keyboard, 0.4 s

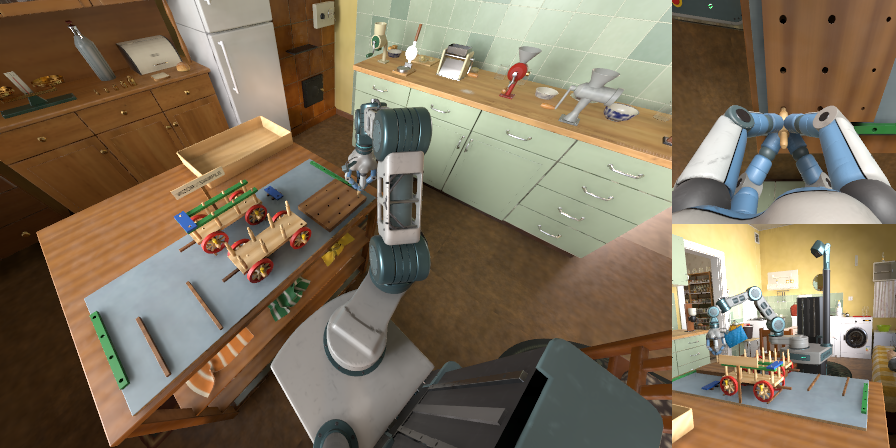R 95 607 675, 0 100 0, -5 0 100, 7, tips 0 -14 156, 13 0 156, 0 12 156, -13 0 156. Base. Camera 1489, 0 79 62, 100 0 0

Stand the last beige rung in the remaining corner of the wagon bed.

> a56 r41 s50 x7
